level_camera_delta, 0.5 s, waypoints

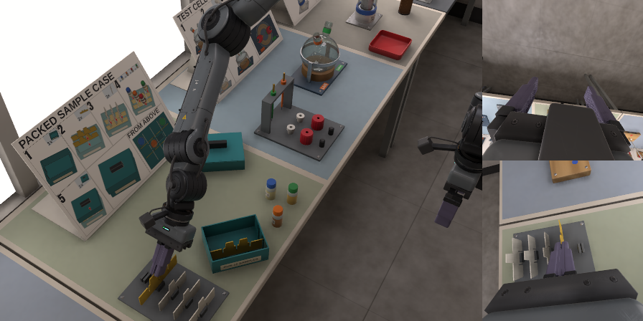R -183 1038 648, -32 80 -50, -84 -1 54, 1. L 429 851 687, -1 100 0, -54 -1 -84, 94. Base. Camera 1112, 0 73 69, 100 0 0

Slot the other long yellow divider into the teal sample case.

R537433527500529499499 L500500500 B500500500
